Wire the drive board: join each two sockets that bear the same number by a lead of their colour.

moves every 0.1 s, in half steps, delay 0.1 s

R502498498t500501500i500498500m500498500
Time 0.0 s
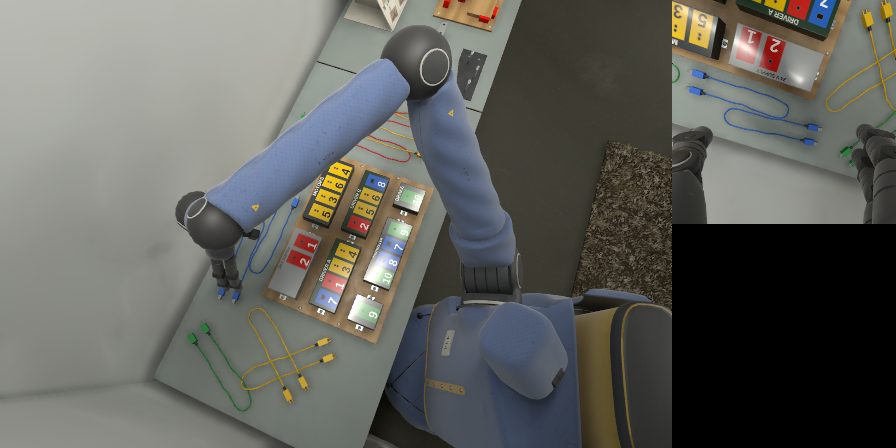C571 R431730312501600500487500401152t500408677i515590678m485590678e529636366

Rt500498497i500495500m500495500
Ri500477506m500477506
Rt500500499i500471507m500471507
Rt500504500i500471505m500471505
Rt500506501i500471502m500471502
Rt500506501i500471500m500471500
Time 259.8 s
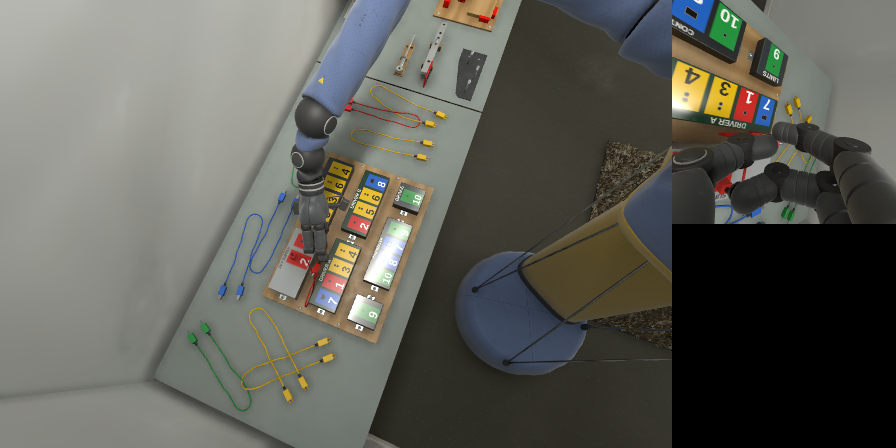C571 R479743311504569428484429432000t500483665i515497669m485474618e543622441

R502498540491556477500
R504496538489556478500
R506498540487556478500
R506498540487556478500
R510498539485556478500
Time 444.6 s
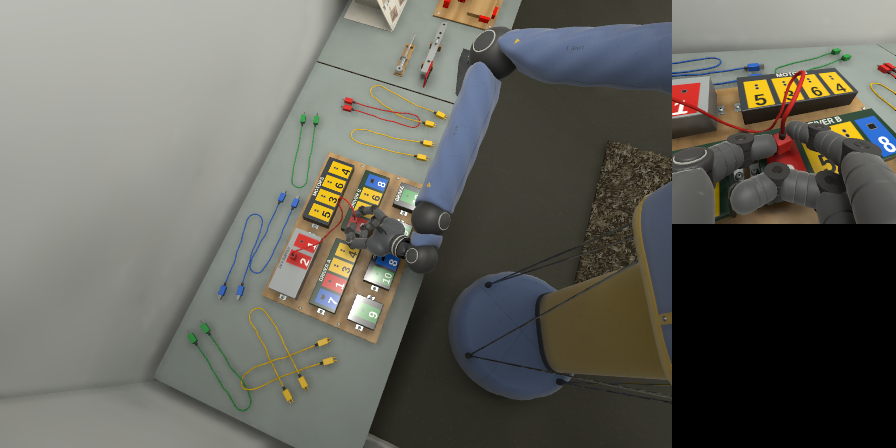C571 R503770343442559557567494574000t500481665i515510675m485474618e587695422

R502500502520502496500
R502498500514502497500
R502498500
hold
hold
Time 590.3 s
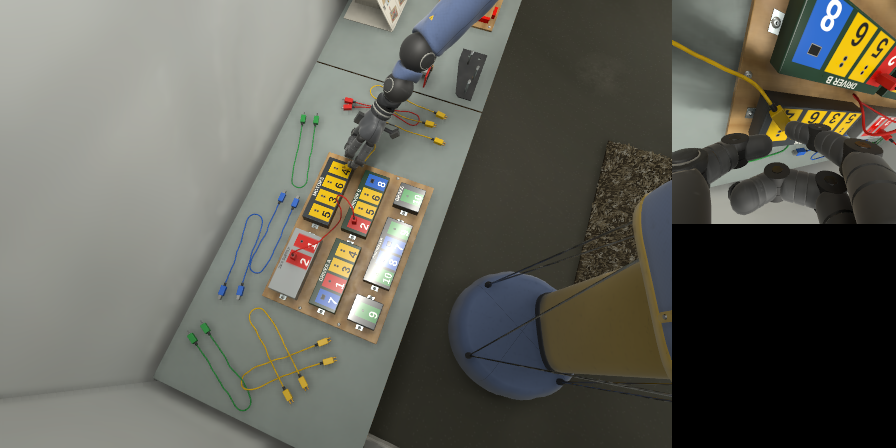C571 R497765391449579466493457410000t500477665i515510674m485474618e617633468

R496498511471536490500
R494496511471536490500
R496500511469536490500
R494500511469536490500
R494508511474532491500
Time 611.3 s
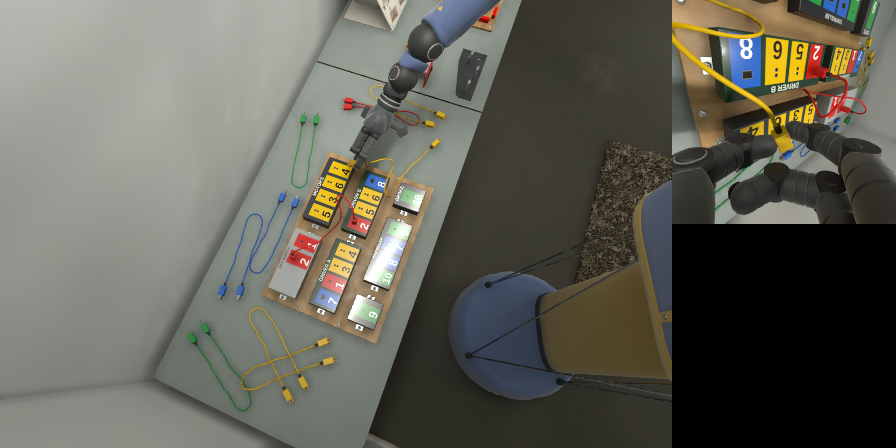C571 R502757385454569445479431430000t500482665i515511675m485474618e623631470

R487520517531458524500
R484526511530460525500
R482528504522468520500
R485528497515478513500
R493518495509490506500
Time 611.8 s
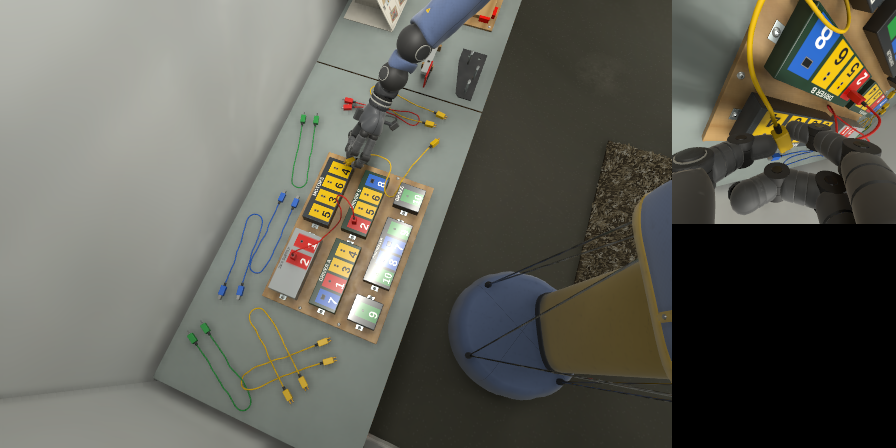C571 R498764389457573447520450416000t500482665i515511675m485474618e616632468

hold
R502496498
hold
hold
hold
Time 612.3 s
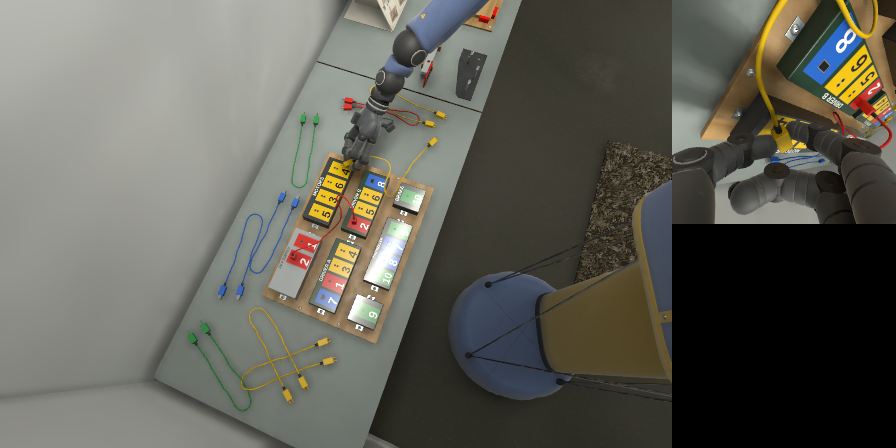C571 R497767388457574448525454415000t500482665i515511675m485474618e614633467

hold
R501502496498506500500
R501506496498512500500
R501508496498516498500
R502508498498516498500
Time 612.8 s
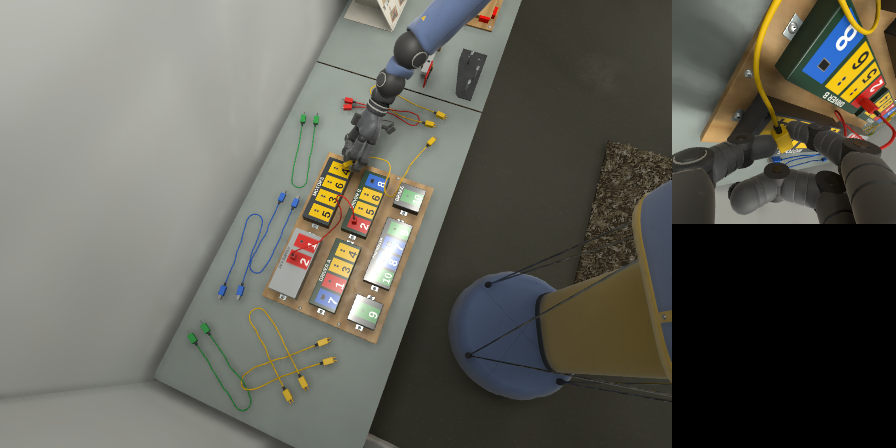C571 R497768388455573449522453414000t500482665i515511675m485474618e614634467

R501510496498516498500
R501510496498514500500
R501508496500510500500
R502506498
R502506498t500496501
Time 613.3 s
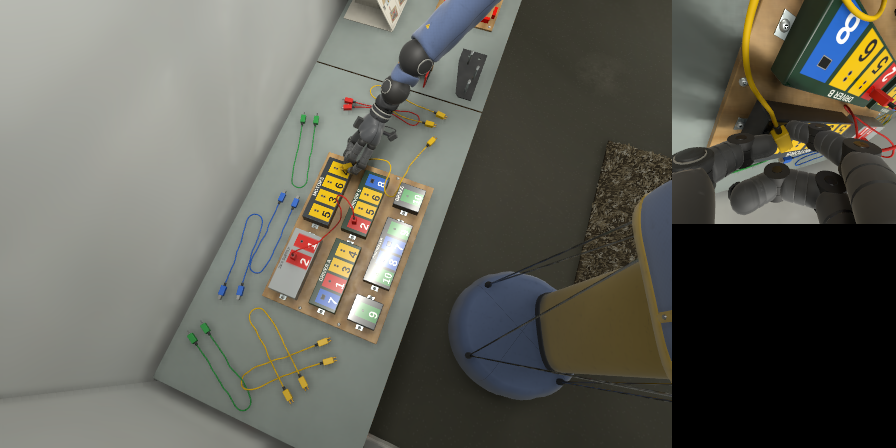C571 R497770388450573453510452413000t500482665i515511675m485474618e615636467

Rt500495501i500494498
Rt500494500
Ri500494498
hold
R502506500t500498501i500504499
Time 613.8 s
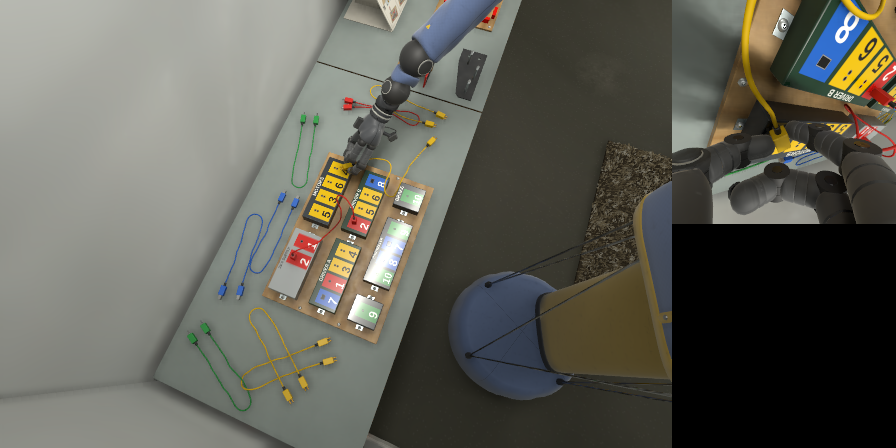C571 R496770388450573453510452413000t500479664i515510674m485474618e615636467

Rt500499501
Rt500501502
Rt500501503i500504499
Rt500499504i500505500
Rt500497505i500506500
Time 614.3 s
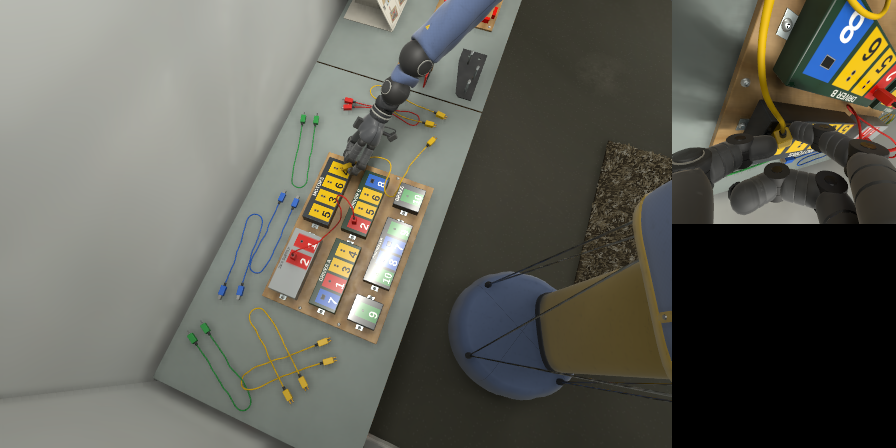C571 R496771388450573454510452413000t500482663i515515673m485474618e615636467

Rt500494505i500507502
Rt500491505i500502501
Rt500489504i500499501
Rt500491503i500497500
Rt500492502i500497500
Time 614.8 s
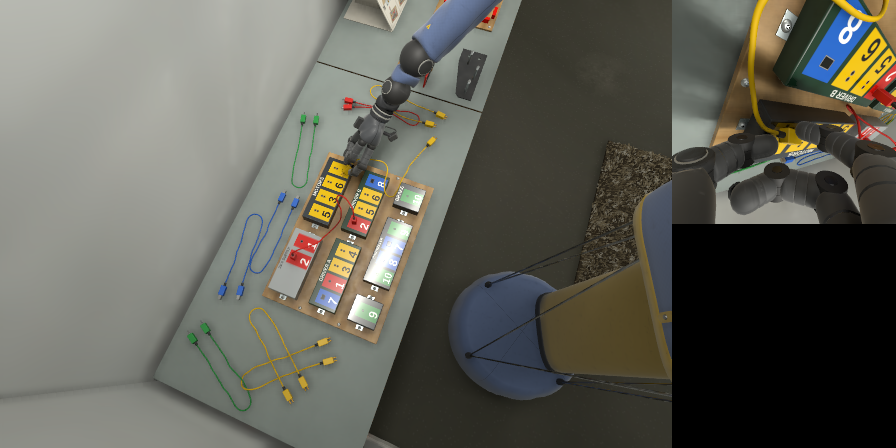C571 R496771388450573454510452413000t500482665i515521674m485474618e615636467

Rt500493502
Rt500493501
hold
hold
Rt500493504
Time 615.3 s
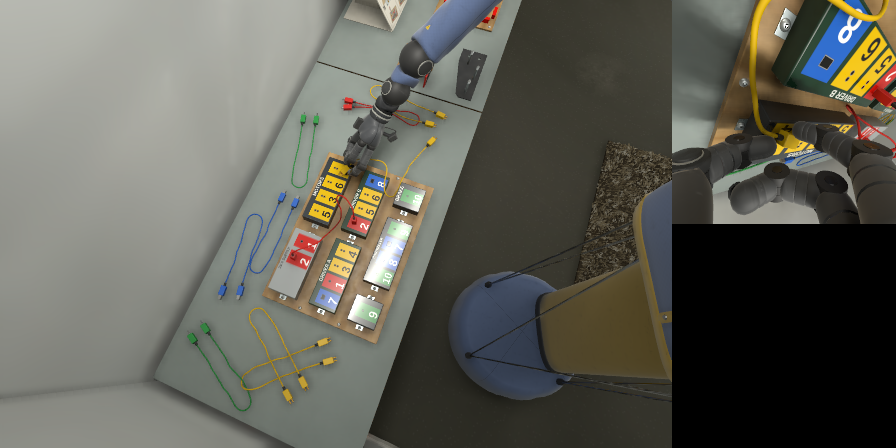C571 R496771388450573454510452413000t500481663i515518674m485474618e614636467

R504500499t500492507
R504492499t500492508
R502484500t500492508
R502478500t500493506
R502474498t500497503
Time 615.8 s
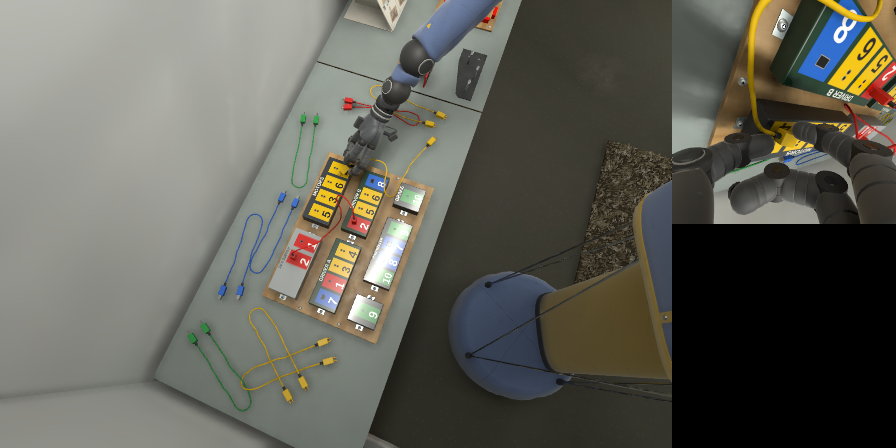C571 R497769388450573454510452413000t500477668i515518674m485474618e615636467

R501468496t500503499i500500501e503484504
R504466497i500500502
R502476498t500504498i500500503
Rt500502498
R500496498i500500502
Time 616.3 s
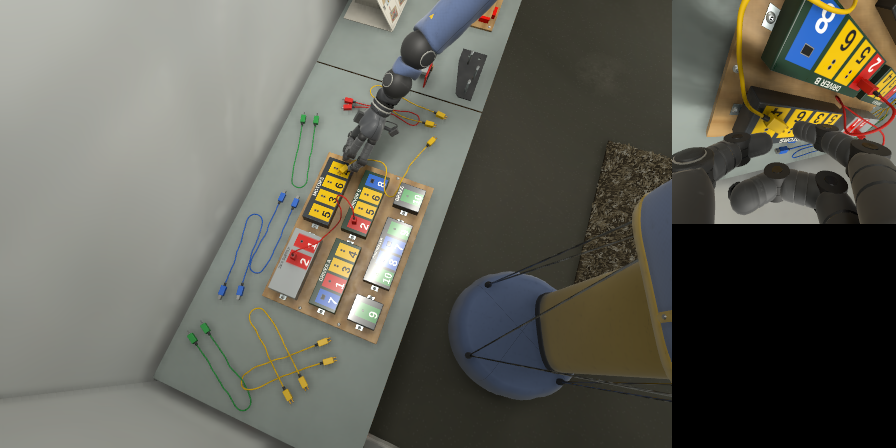C571 R497763388450573454510452413000t500477670i515519676m485474618e617632468

hold
hold
hold
R500500498501488504500
R498506498501476506500
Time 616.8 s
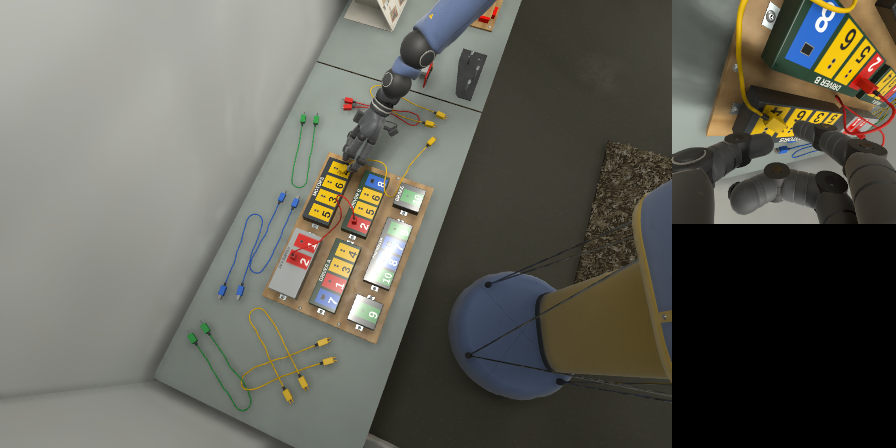C571 R496763388450573454510452413000t500478668i515519678m485474618e617632468

R496508499502468508500
R496506499500466508500
R496504499500464510500
R496502499498464513500
R496504499498470511500
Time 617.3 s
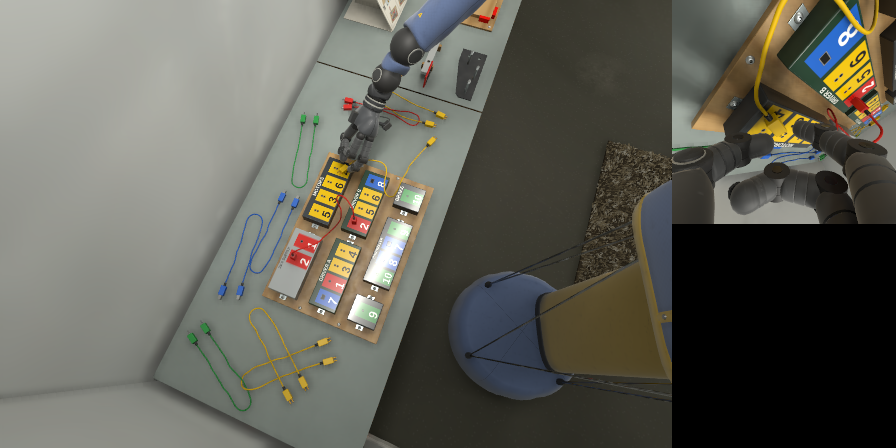C571 R495765388459570442536454419000t500478668i515519678m485474618e613633466

R495508497500476508500
R497506496
R500500498500496502500
hold
hold
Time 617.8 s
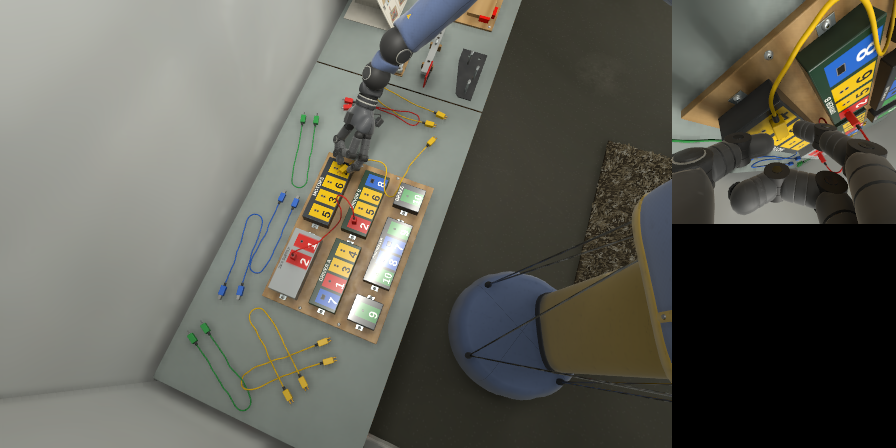C571 R494767388465567434552456427000t500478668i515519678m485474618e608635464

R501502496500502500500t500500499
R501508496502504498500e487502495
R501510494
R501506494t500501499
R505506495
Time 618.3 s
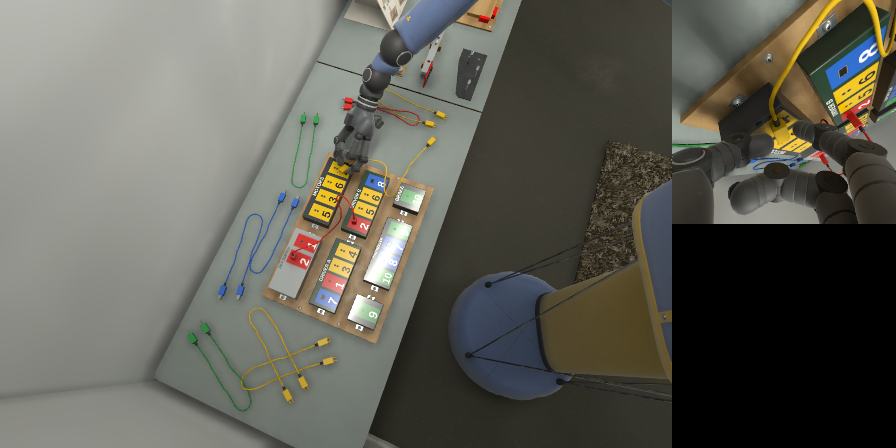C571 R494768387465568435551456426000t500478667i515519678m485474618e607635464

R503504495
Rt500501499
Rt500501499
Rt500501499
Rt500501499
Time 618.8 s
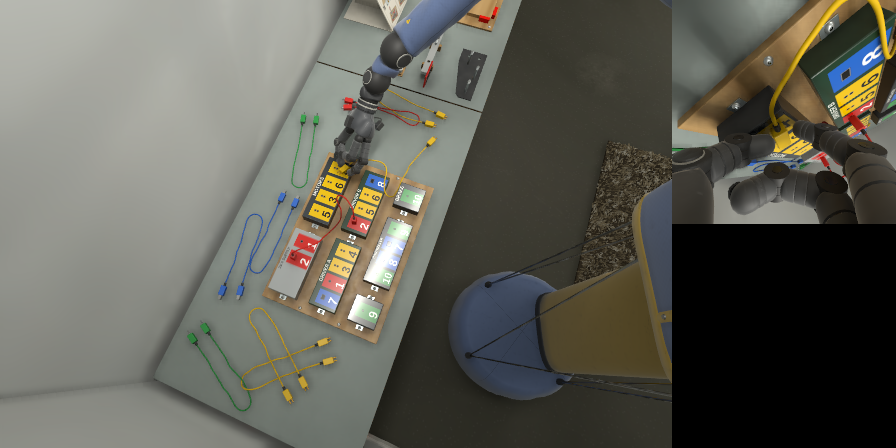C571 R494770387465568435551456426000t500479666i515519678m485474618e606635463

hold
hold
R504496497
hold
hold
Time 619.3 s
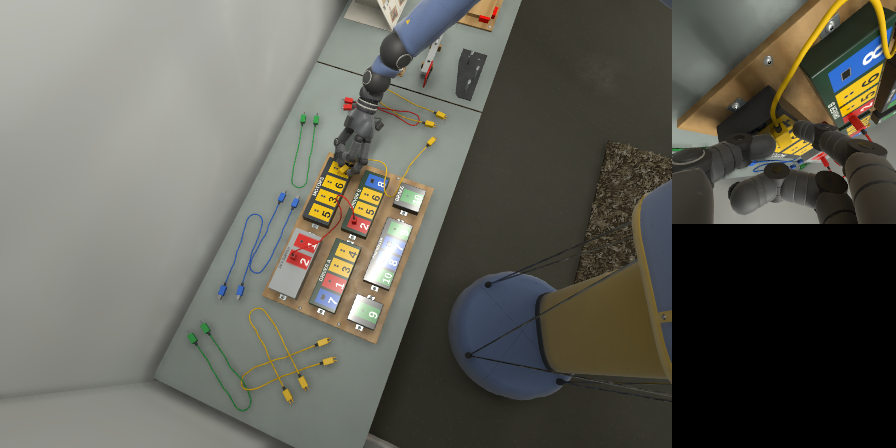C571 R494770387465568435551456426000t500480665i515519678m485474618e606635464

R502494498t500500501
Ri500496500
Ri500492497
Rt500499501
Ri500492497
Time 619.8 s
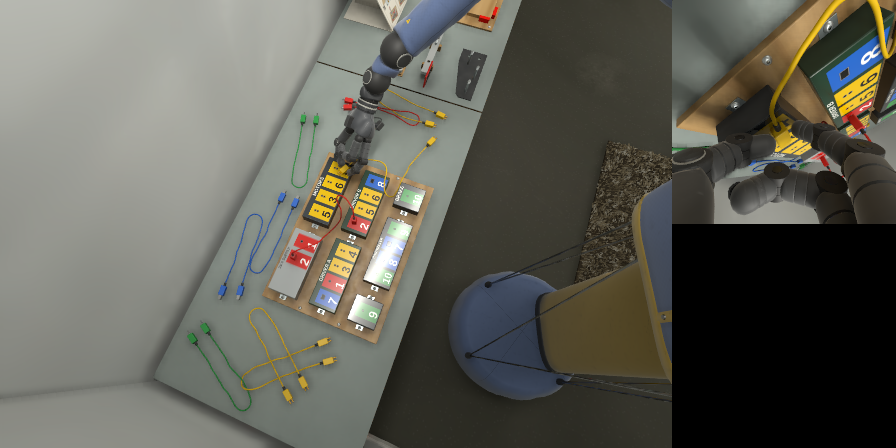C571 R494770387465568435551456426000t500480666i515516678m485474618e606635464

Ri500493497
Rt500501499i500493497
R502498500t500500499i500494497
hold
Rt500501499
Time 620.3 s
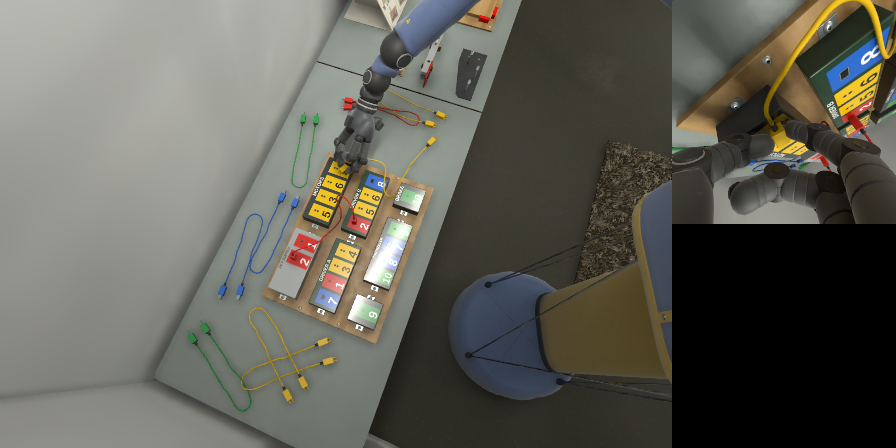C571 R494770387465568435551456426000t500479666i515510675m485474618e606635464

Rt500502499
Rt500503498
hold
hold
R502494498
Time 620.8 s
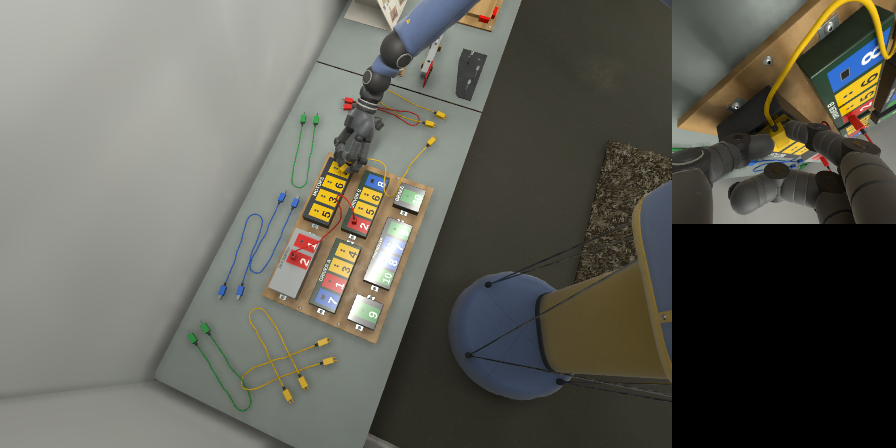C571 R494770387465568435551456426000t500478666i515509674m485474618e606635464

R504492497
R510490498
R518492500
R525494503
R527496505
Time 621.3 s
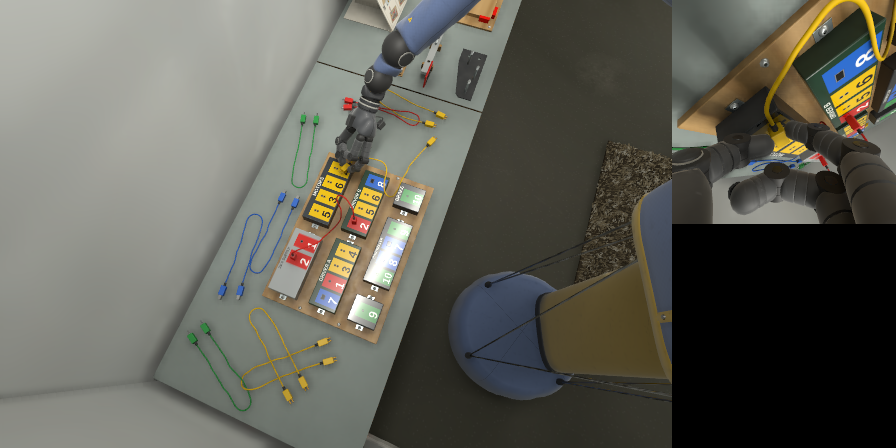C571 R496769387465568435551456426000t500478665i515509674m485474618e608635464

hold
R502498498
R495502495
R497506496
hold
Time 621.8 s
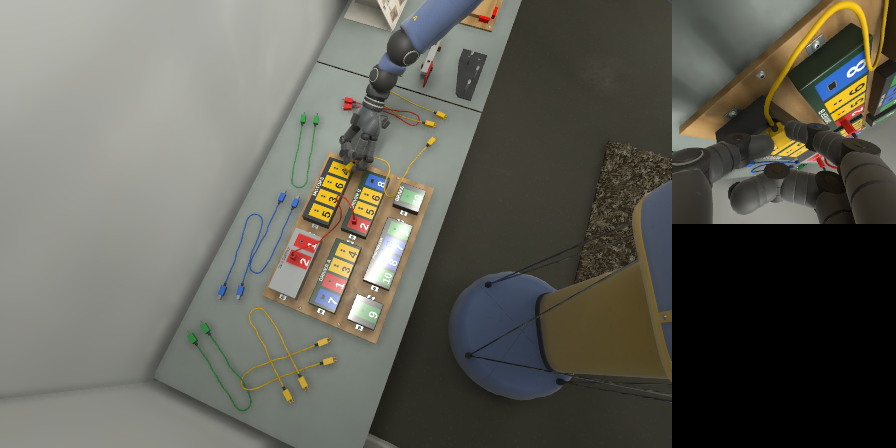C571 R498769388465568435551456426000t500478665i515509674m485474618e610635465

hold
hold
hold
R502498498
R502500498
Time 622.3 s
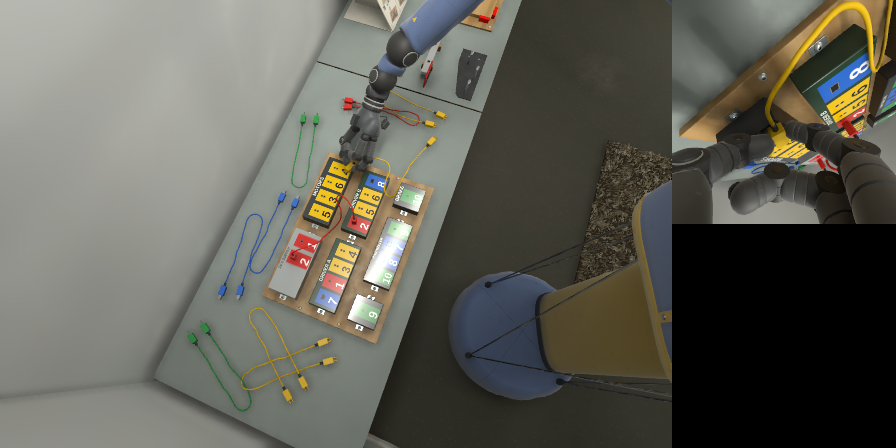C571 R498770388465568435551456426000t500479665i515509674m485474618e610635465

R502500498
hold
Rt500501501
Rt500503501
Rt500504500i500505500
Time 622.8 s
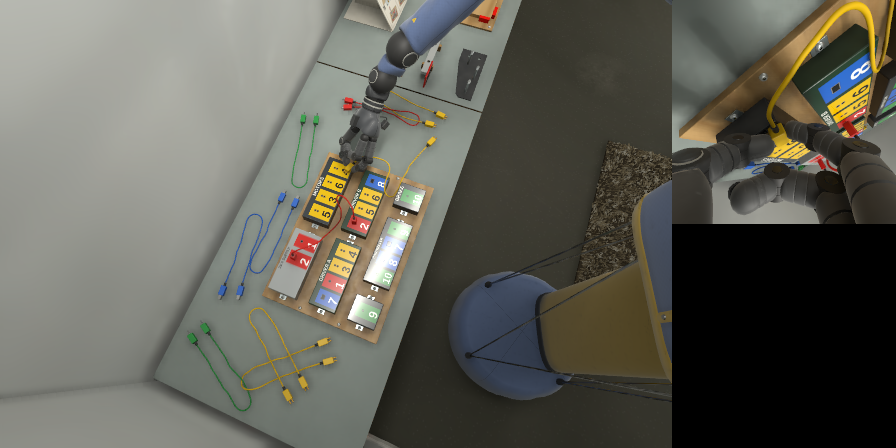C571 R498770388465568435551456426000t500479665i515509674m485474618e610635465

Rt500505499i500504500
Rt500505498i500504500
Ri500504500
Rt500500499i500505500
Rt500497500i500505501
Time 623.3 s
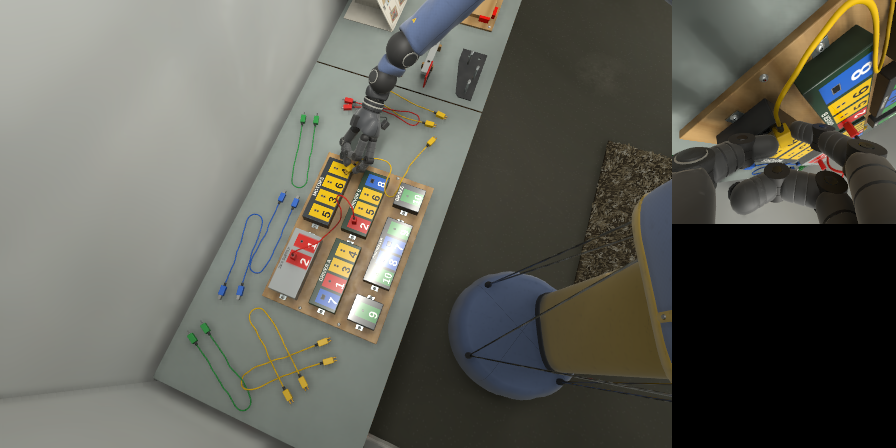C571 R498770388465568435551456426000t500483665i515515675m485474618e610635465

Rt500495500
Rt500496501i500499501
Rt500498501i500497501
Rt500500501
Rt500501501i500497501
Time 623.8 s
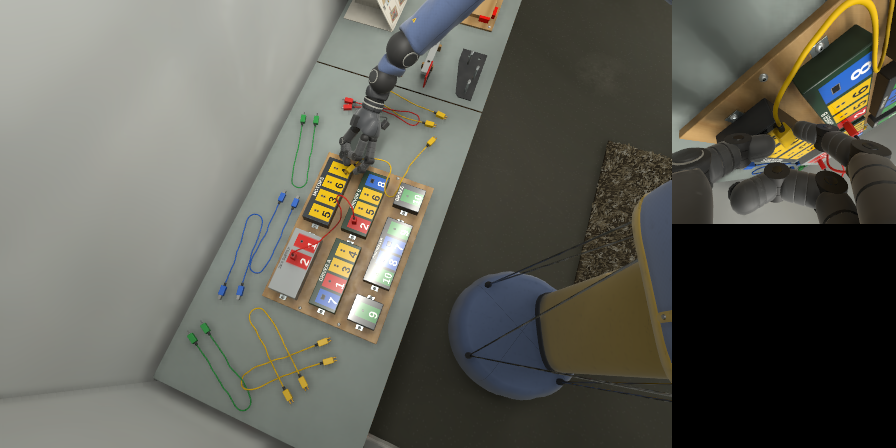C571 R498770388465568435551456426000t500479665i515519676m485474618e610635465

Rt500502501i500499501
Rt500502500
hold
R504496497503506504500t500499500
R510496498509516506500t500498501
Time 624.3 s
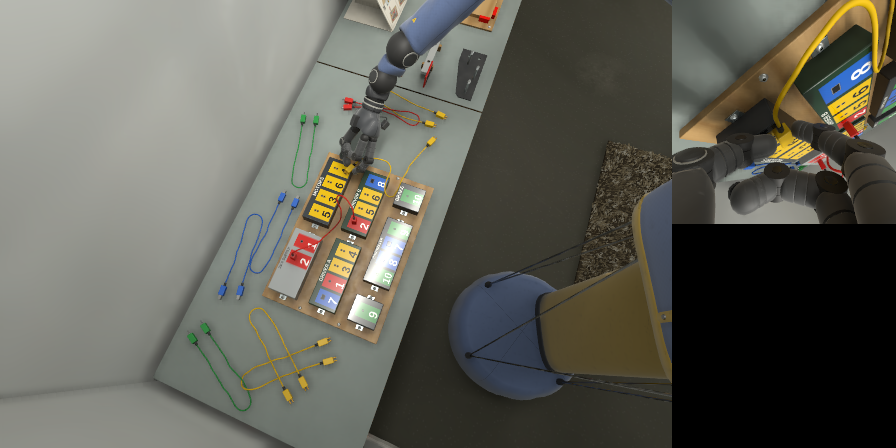C571 R498770388465568435551456426000t500481666i515517677m485474618e610635465

R514496499509518506500
R512498500
R510504500502504502500
R505506497
Rt500499499
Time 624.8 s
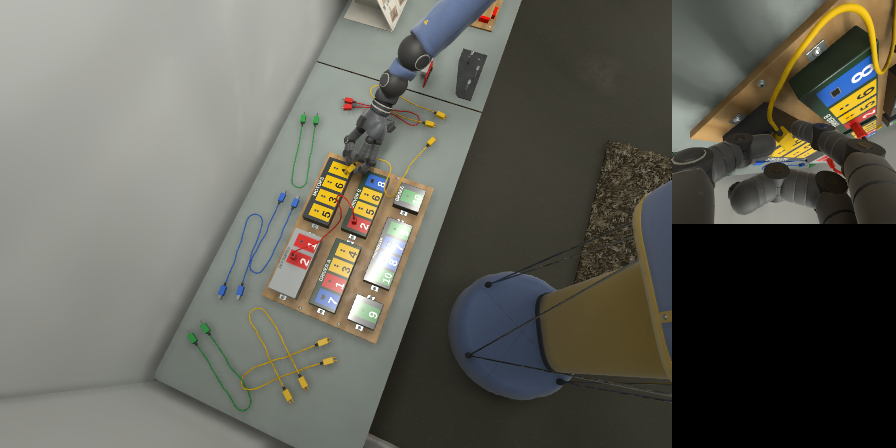C571 R500770388456569443545461419000t500480666i515517677m485474618e615635467

hold
Rt500497499
hold
Rt500496500
R506502499505500505500t500496501
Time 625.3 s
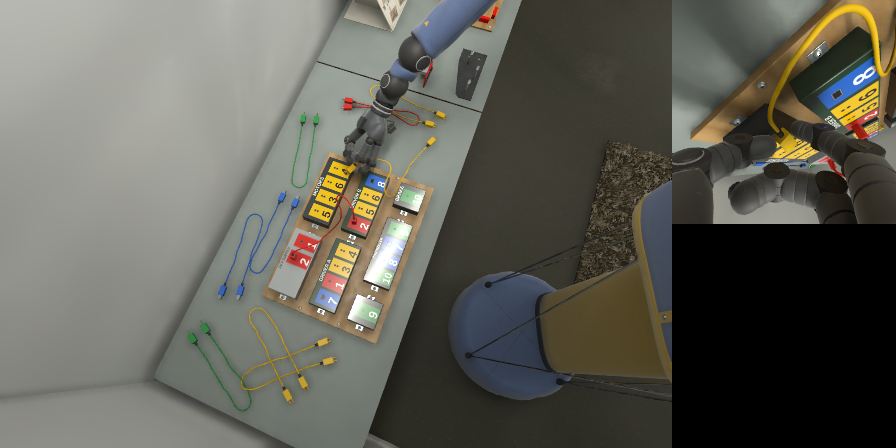C571 R500771388456570443545462419000t500481663i515517678m485474618e615635467

R506502499513500514500t500497503
R506502499515500515500t500498504
R505500497508500511500t500500504
Rt500500504
Rt500501504
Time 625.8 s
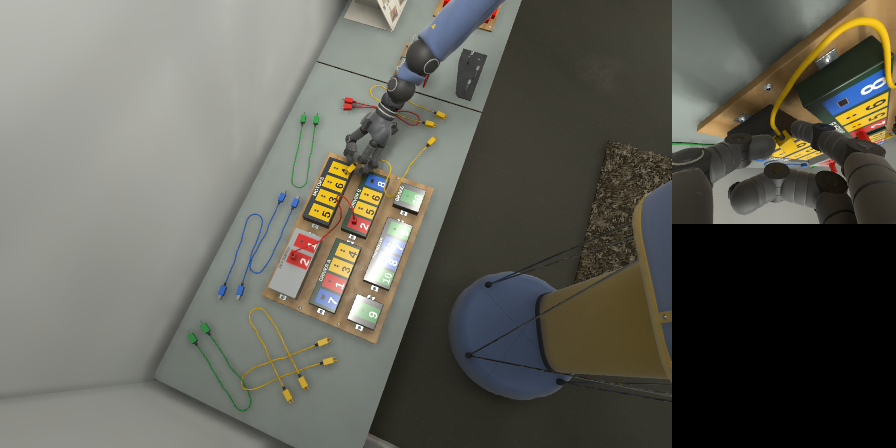C571 R501771388450570449548472416000t500480665i515517677m485474618e617635468

Rt500500503
Rt500495503i500491497
Rt500493501
Rt500495499i500491496
Rt500495499i500491496
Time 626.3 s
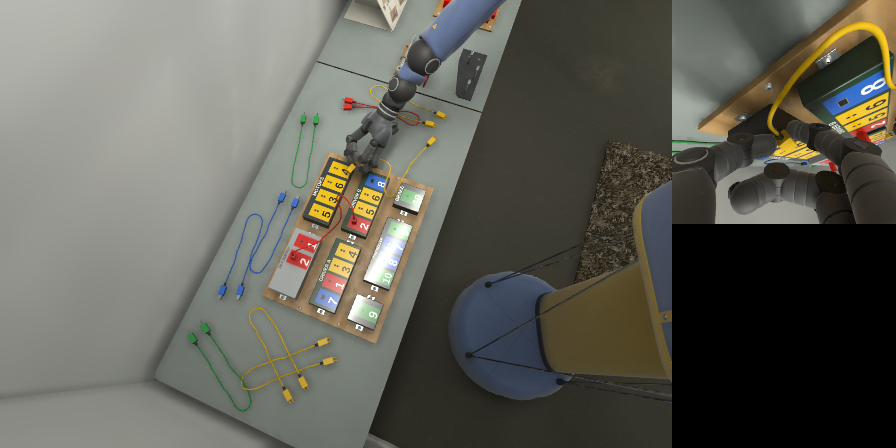C571 R501771388450569449548473416000t500480666i515511676m485474618e617635468

Rt500495499i500491496
Rt500496500i500491496
Rt500498500i500491496
Rt500501501i500492496
Rt500504502i500492496
